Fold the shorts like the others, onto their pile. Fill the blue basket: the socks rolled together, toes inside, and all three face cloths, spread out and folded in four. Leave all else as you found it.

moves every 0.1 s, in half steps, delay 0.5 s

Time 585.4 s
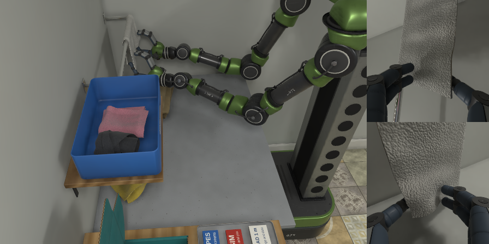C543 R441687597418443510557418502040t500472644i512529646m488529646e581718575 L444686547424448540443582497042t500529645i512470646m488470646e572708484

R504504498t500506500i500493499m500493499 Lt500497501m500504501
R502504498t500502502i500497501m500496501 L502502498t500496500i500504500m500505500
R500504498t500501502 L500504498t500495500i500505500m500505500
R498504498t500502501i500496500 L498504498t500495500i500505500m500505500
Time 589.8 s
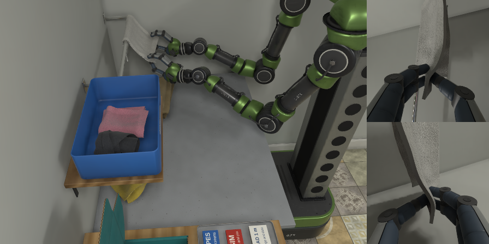C543 R460684596414450509550414502000t500496641i512508645m488508645e598723572 L462684546420454538450586498000t500507646i512494648m488495647e586716480

R502432498e494444500 L502432498e496444502
R502432498e496444500 L502432498e496442502
R502436498e498444500 L502438498e496442502
R504440498e498444500 L502442498e498444500
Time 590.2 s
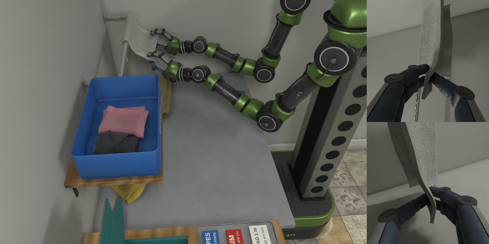C543 R460681596414450509550414502000t500496641i512508645m488508645e597718572 L462681546420454538450586498000t500507646i512494648m488495647e586712480

R504444498e500444500 L502446498e498444500
R504444498e500444500 L502444498e498444500
R502442498e498444500 L502442498e498444500
R502444498e498444500 L502442498e498444500
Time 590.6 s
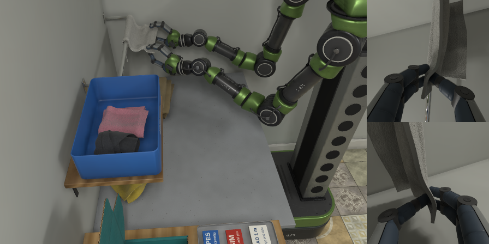C543 R460671596414450509550414502000t500496641i512508645m488508645e597710573 L462670546420454538450586498000t500507646i512494648m488495647e586703480

R502442498e496444500 L502442498e498444500
R502444498e498444500 L504444498e498444500
R502442498e498444500 L504442498e498444500
R502444498e498444500 L504444498e500444500
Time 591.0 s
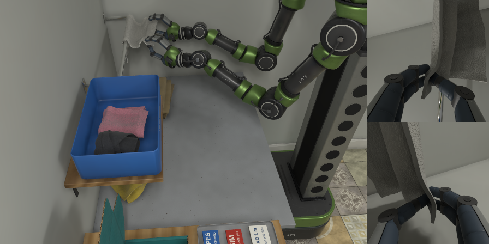C543 R460662596414450509550414502000t500496641i512508645m488508645e597701573 L462662546420454538450586498000t500507646i512494648m488495647e586694480

R504442498e498444500 L502442498e498444500
R504442498e498444500 L502444498e498444500
R504442498e498444500 L502444498e498444500
R502442498e498444500 L502442498e498444500
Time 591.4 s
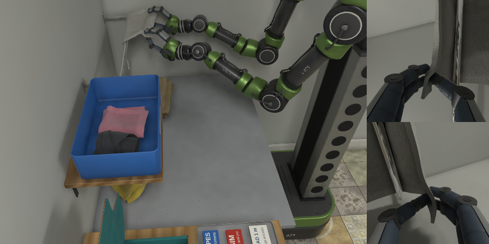C543 R460653596414450509550413502000t500496641i512508645m488508645e597692573 L462653546420454538450586498000t500507646i512494648m488495647e586685480

R502444498e498444500 L504444498e498444500
R502444498e498444500 L504444498e498444500
R502442498e498444500 L504442498e498444500
R504442498e498444500 L502442498e498444500
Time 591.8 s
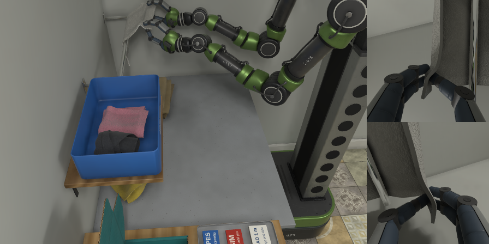C543 R460644596414450509550414502000t500496641i512508645m488508645e597683573 L462644546420454538450586498000t500507646i512494648m488495647e586676480

R504446498e500444500 L502446498e498444500
R504456498e502446500 L502456498e500446500
R502468498e502458500 L502470498e500458500
L504484498
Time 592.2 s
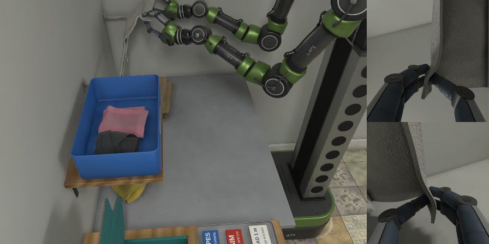C543 R460635596414450509550413502000t500496641i512508645m488508645e597674573 L462635546420454538450586498000t500507646i512494648m488495647e586667480

hold
R502496498
hold
hold
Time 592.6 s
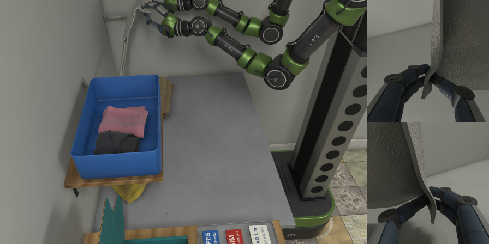C543 R460627596414450509550413502000t500496641i512508645m488508645e598665572 L462627547420454538449586498000t500507646i512494648m488495647e586658480

hold
hold
hold
hold
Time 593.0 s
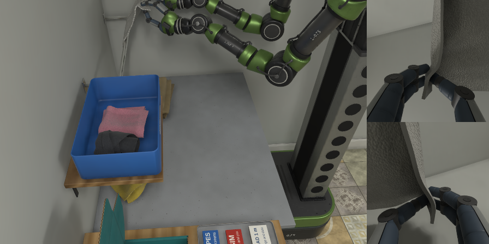C543 R460626596414450509550413502000t500496641i512508645m488508645e598664572 L462626547420454538450586498000t500507646i512494648m488495647e586657479

hold
hold
hold
hold
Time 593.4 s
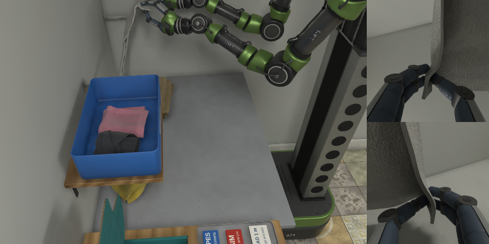C543 R460626596414450509550414502000t500496641i512508645m488508645e598664572 L462626547420454538450586498000t500507646i512494648m488495647e586657479

hold
hold
hold
hold
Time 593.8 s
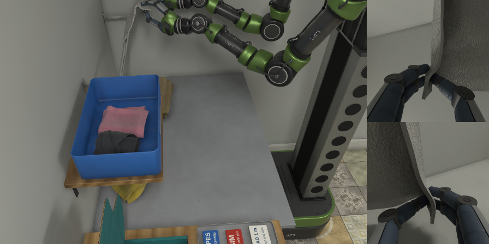C543 R460626596414450509550414502000t500496641i512508645m488508645e598664572 L462626547420454538450586498000t500507646i512494648m488495647e586657479

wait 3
R512502495502500494500 L512502493502498494500
R523506491501500488500 L521506491501498486500
R541516485501498480500 L541516483501498480500
R559522478501498476500 L559524478502498474500
R573532474502498472500 L572534472502498472500
R580536467502498470500 L580540467502498470500
R582540463502498468500 L582544463502498468500
R578542459502498468500 L578544461502498468500
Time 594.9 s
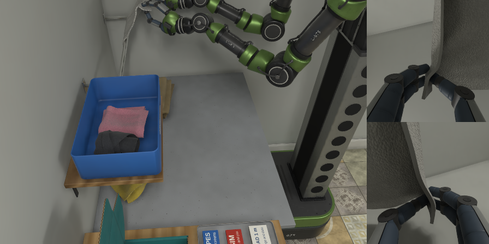C543 R463627595411455508545411502000t500496641i512508645m488508645e600665572 L465627546417459537455589498000t500507646i512494648m488495647e588658479

R571544456502498470500 L571546456502498470500
R567544450502498472500 L567546450502498472500
R563546442502498474500 L563548442502498474500
R562548432502498474500 L562550432502498474500
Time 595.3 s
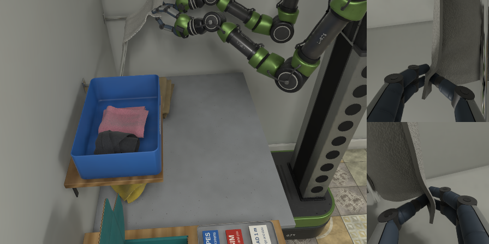C543 R474633591405470507530405501000t500496641i512508645m488508645e611666569 L476634541411473536470595498000t500507646i512494647m488495647e597662474

R559552424502498474500 L559552424502498474500
R559554420500498472500 L561554418502500472500
R561554416500496472500t500515492 L561554416500500472500
R561554414500496472500 L561554414500500472500i500521489
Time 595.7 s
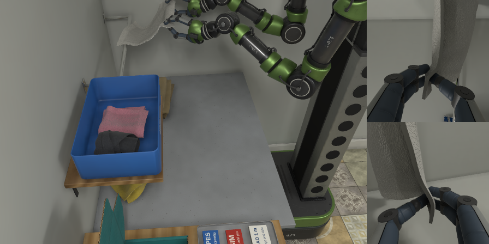C543 R485641583401486506514401501000t500495641i512508645m488508645e621666567 L487642534407487535486599499000t500507646i512495647m488495647e606664467

R561554414502496474500 L561552414500498474500
R563552416502496474500 L561550416500498474500
R563550418500496472500 L565550418500498474500
R567548418500496472500 L567548418500498472500
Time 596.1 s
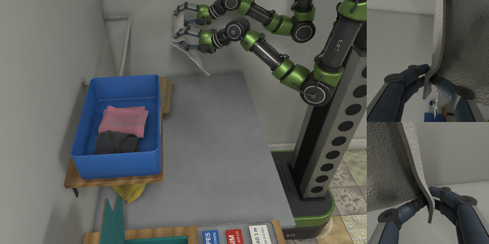C543 R494650571400501505499400500000t500495641i512508645m488508645e630664569 L497651521406501534502600500000t500507646i512495647m488495647e616666459

R569548418500496472500 L569548416500498472500
R571546415500494472500 L571546415500496472500
R573546415498494472500 L573546415500496472500
R573546415498494472500 L573546415500496472500
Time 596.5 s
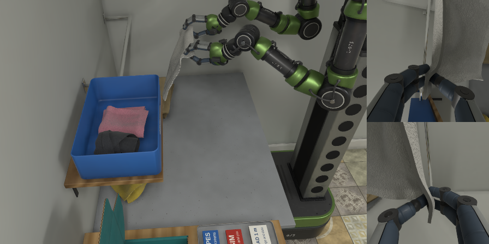C543 R504659557401516503484401499000t500495641i512508645m488508645e635663573 L506660507407515534517599501000t500507646i512495647m488495647e628665454

R571544419498496470500 L571544419500498472500
R570542426500496472500 L570542426500498472500
R566540436500494472500 L566538438500498474500
R565538446498494474500 L565536446500496474500
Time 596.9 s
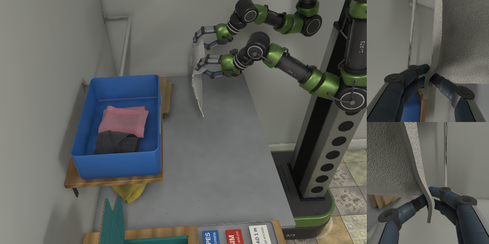C543 R515668543405531501469405499000t500495641i512508645m488508645e635663579 L517668494410530532532595501000t500507646i512495647m488495647e640663452

R561534456498494474500 L563534456501496476500
R562532464497496478500 L562532464499496478500
R560530470497496480500 L562530470499496480500
R559528476497496480500 L559528476497496480500
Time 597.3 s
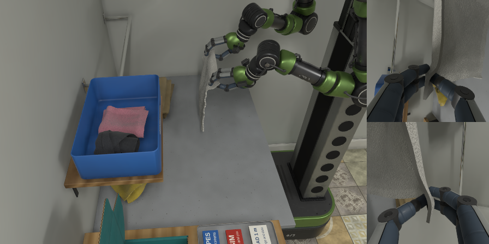C543 R527675531411546499454411498000t500495641i512508645m488508645e631663582 L529675481416543532546589502000t500507646i512495647m488495647e650660455

R549524481499496482500 L549524481497496482500
R537518488499496484500 L537518488497498486500
R524510493 L524510493499498490500
hold
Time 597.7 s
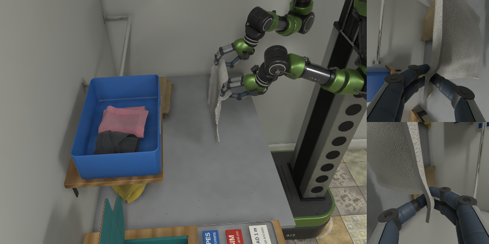C543 R537681524418557496444418498000t500495641i512508645m488508645e630663584 L539681475421554530557582503000t500507646i512495647m488496647e656658459

hold
R502500500
hold
hold
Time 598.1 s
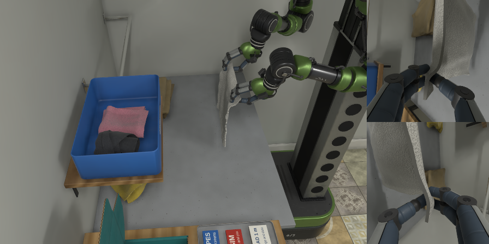C543 R544684522423564494437423497000t500495642i512508645m488508645e630663586 L546685472425560528563577503000t500507646i512495647m488496647e660656460

L500500500
hold
R498500502 L498502502
R498502502
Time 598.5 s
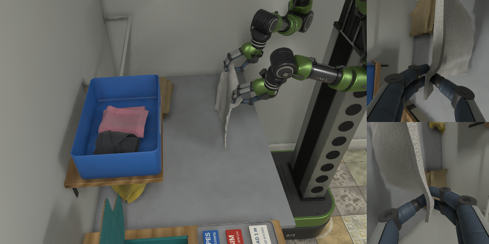C543 R544684521424564493436423497000t500495642i512508645m488508645e630663586 L546685472426561528564576503000t500507646i512495647m488496647e660656460

hold
hold
hold
hold
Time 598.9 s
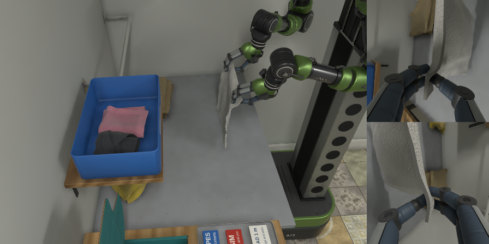C543 R544685522424564493436423497000t500495642i512508645m488508645e630663586 L546685472426561528564576503000t500507646i512495647m488496647e660656460

hold
hold
hold
hold
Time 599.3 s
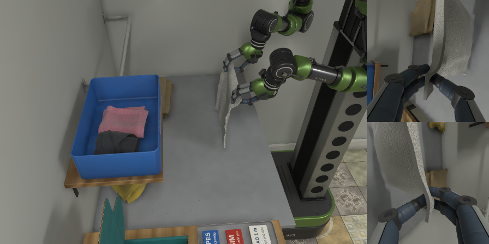C543 R544685522424564493436423497000t500495642i512508645m488508645e630663586 L546685472426561528564576503000t500507646i512495647m488496647e660656460

hold
hold
hold
hold
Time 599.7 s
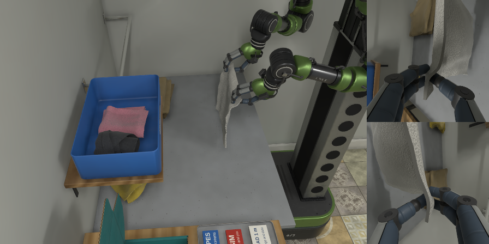C543 R544685522424564493436423497000t500495642i512508645m488508645e630663586 L546685472426561528564576503000t500507646i512495647m488496647e660656460

hold
hold
hold
hold
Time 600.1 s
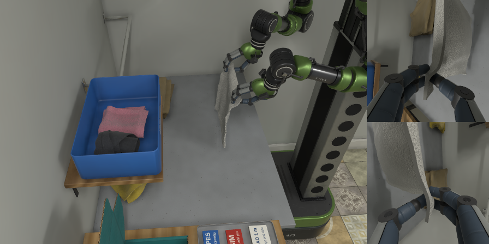C543 R544685522424564493436423497000t500495642i512508645m488508645e630663586 L546685472426561528564576503000t500507646i512495647m488496647e660656460

hold
hold
hold
hold
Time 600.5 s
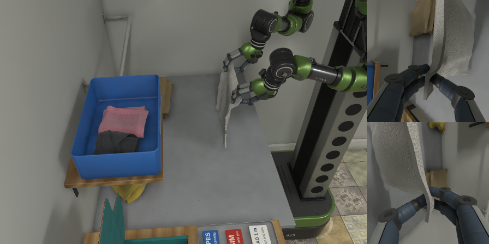C543 R544685522424564493436423497000t500495642i512508645m488508645e630663586 L546685472426561528564576503000t500507646i512495647m488496647e660656460

hold
hold
hold
hold
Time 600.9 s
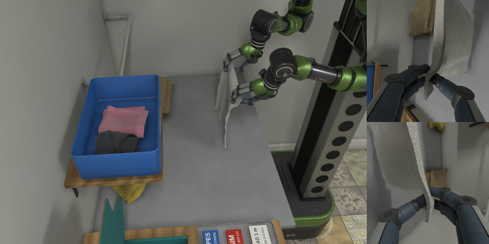C543 R544685522424564493436423497000t500495642i512508645m488508645e630663586 L546685472426561528564576503000t500507646i512495647m488496647e660656460

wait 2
R494506500500500498500 L494506498
R484514501 L484514499500500498500
R470526500500500496500 L470526498500500496500
R458538501500500494500 L458538497500500494500
R450546499500500492500 L448546495500500492500
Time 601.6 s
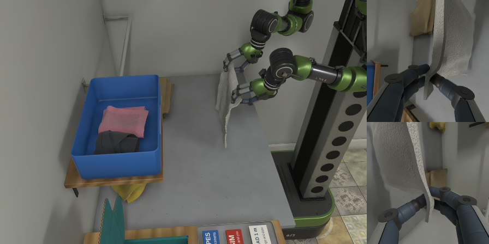C543 R544685522424564493436423497000t500495642i512508645m488508645e630663586 L546685472426561528564576503000t500507646i512495647m488496647e660656460

R444554499500500492500 L444552495500500492500
R444556499502500492500 L442554496502500492500
R442556498502500492500 L444556497502500492500
R442558498502500492500 L442558498500500492500
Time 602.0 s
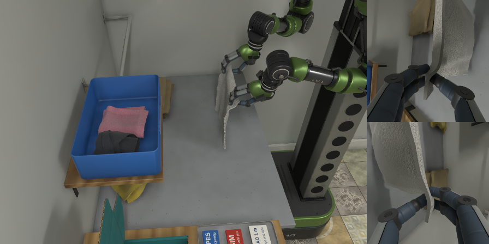C543 R540688522425566493434425497000t500495642i512508645m488508645e629664583 L542689472427562528566575503000t500507646i512495647m488496647e656658460

R440562500500500492500 L440562498500500492500
R438566500500500492500 L438566498499500490500
R436568498499500490500 L436570498499500490500
R434570498501500490500 L434572498499500490500
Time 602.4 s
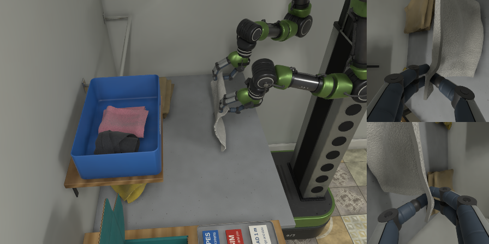C543 R531697521428569494431428497000t500495642i512508645m488508645e625665577 L533697471430566528569572503000t500507646i512495647m488496647e645662460

R434570498501500490500 L432572496499500490500
R432572498499500490500 L432574496501500490500
R430574498499500490500 L430574496501500490500
R428576498499500488500 L430578496501500488500
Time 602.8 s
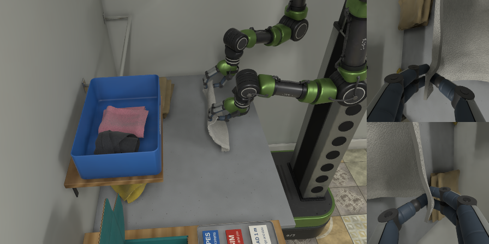C543 R521708521431572494428431497000t500495642i512508645m488508645e618666571 L523708471433569528573569503000t500507646i512495647m488496647e633665459

R428578498501500488500 L428578496499500488500
R428574498501500488500 L430576496499500486500
R432570498501500488500 L432570496499500488500
R436564500499500488500 L436566498499500488500
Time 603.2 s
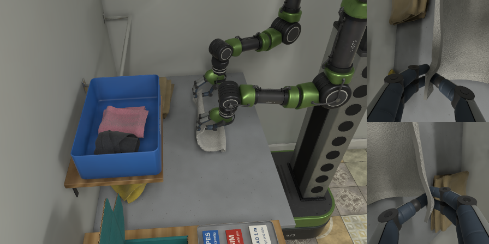C543 R509720520436576494424436497000t500495642i512508645m488508645e608665565 L511721470437573529576564503000t500507646i512495647m488496647e619666458

R442560500499500488500 L440560498499498490500
R450550501499500490500 L450550499499498490500
R462538500500500492500 L462538498500500492500
R476522499 L478522499500500494500
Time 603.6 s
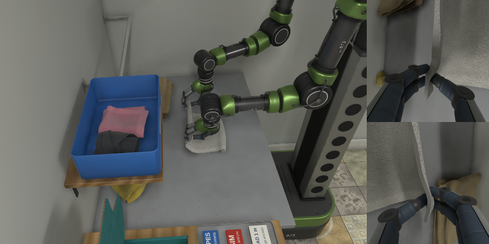C543 R497733520441581494419441496000t500495642i512508645m488508645e593663559 L500733470443577529581559503000t500507646i512495647m488496647e602664457

hold
hold
R502498502
hold
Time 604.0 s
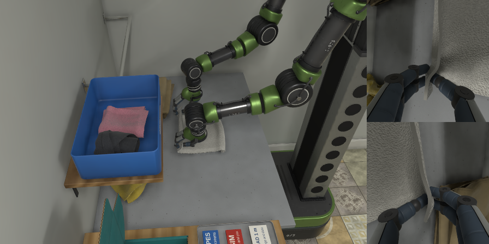C543 R489742520446584494416446496000t500495642i512508645m488508645e580658554 L491743469447580529584554504000t500507646i512495647m488496647e587661457

L500498500
hold
R502496502 L502496500
R512486501500500502500 L514486501500500502500
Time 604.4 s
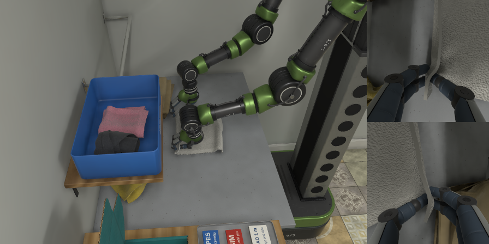C543 R487743520447585494415447497000t500495642i512508645m488508645e577657553 L489744469448581529585553504000t500507646i512495647m488496647e585659457

R528472502500500506500 L528470500500500506500
R548448503501500510500 L548446501501500510500
R568426504501500512500 L566426502499500512500
R580410503499500514500 L580410503499500514500
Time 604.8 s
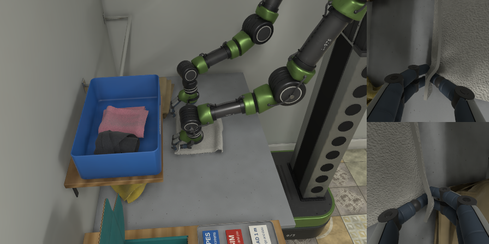C543 R487743520447585494415447497000t500495642i512508645m488508645e577657553 L489744469448581529585553504000t500507646i512495647m488496647e584659457

R586404505499500514500 L586404505499500514500
R584402505499500514500 L584400505499500514500
R584400505499500514500 L584398505499500514500
R582398505499500514500 L584396505501500514500
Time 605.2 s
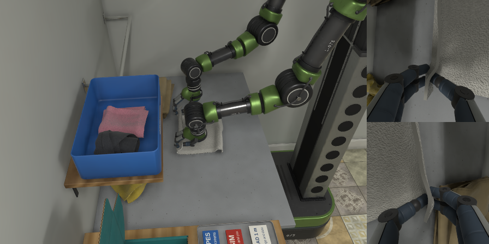C543 R493737520444582494418443496000t500495642i512508645m488508645e587661556 L495737469445578529582556504000t500507646i512495647m488496647e595663457

R586396505499500514500 L586394505501500516500
R586400505501500516500 L586400505501500516500
R588408505501500516500 L586406505499500516500
R588420505501500514500 L588418505499500514500
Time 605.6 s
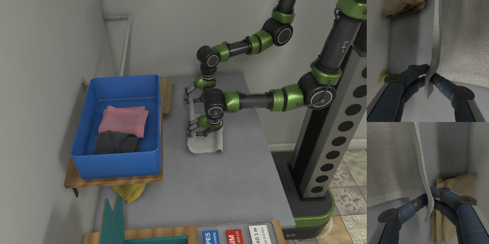C543 R506721520437578494422437497000t500495642i512508645m488508645e604665563 L508722470439574528578563503000t500507646i512495647m488496647e615666458

R590430504499500512500 L590428504499500514500
R594438504499500512500 L594438504499500512500
R596444504499500512500 L596442504501500512500
R595450506499500512500 L594448504501502512500
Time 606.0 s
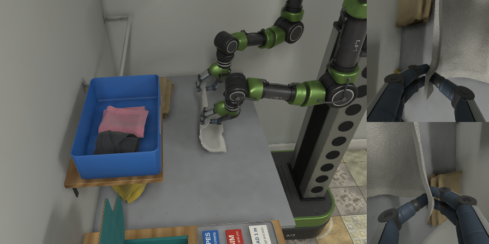C543 R520705521431572494428431497000t500495642i512508645m488508645e617666570 L522706471433569528572569504000t500506646i512495647m488496647e632665459

R586456505499500512500 L588454505501502512500
R568466504499500510500 L570464504499500512500
R550476503501500510500 L550474503
R528486502500500506500 L528486500500500506500
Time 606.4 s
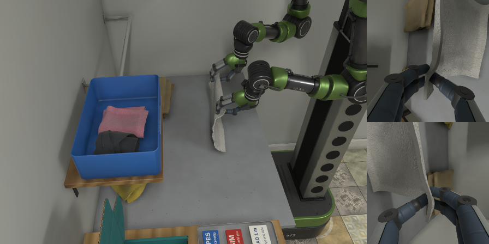C543 R534694521426567494433426497000t500495642i512508645m488508645e627664579 L536695471428564527567574503000t500506646i512495647m488496647e649661460

hold
hold
hold
hold
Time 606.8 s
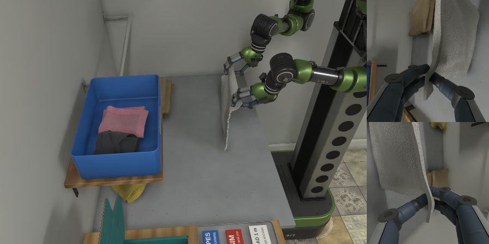C543 R546688522422563493438422497000t500495642i512508645m488508645e632662589 L549688472425560528563578503000t500506646i512495647m488496647e664654461

hold
hold
hold
hold
